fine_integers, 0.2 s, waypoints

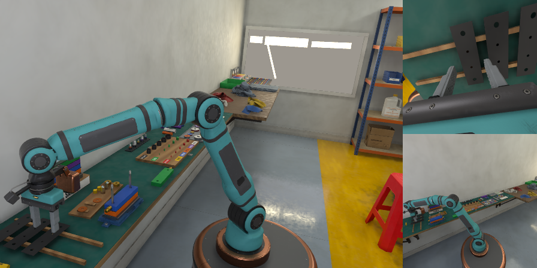R 789 395 859, 0 0 -100, 92 -39 0, 56. Base. Camera 435 1218 1442, -11 -94 -32, -99 9 6
78874,39532,85870,-26176,-17351,-20,5564,0,0,0

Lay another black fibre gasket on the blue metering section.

78913,39522,84913,-26177,-17351,-15,5564,-7,-12,0
